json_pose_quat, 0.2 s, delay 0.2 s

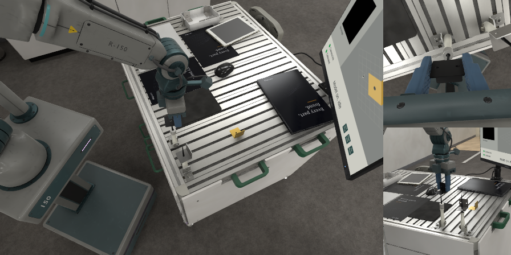R 449 286 192, -1 0 -100, 50 -86 0, 39. Camera 633 -35 723, -20 48 -85, 94 35 -2
{"arm": {"position": [0.449, 0.286, 0.192], "rotation": [0.001, 0.965, 0.261, -0.003], "gripper": 0.039}}

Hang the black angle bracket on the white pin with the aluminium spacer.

{"arm": {"position": [0.450, 0.286, 0.155], "gripper": 0.029}}
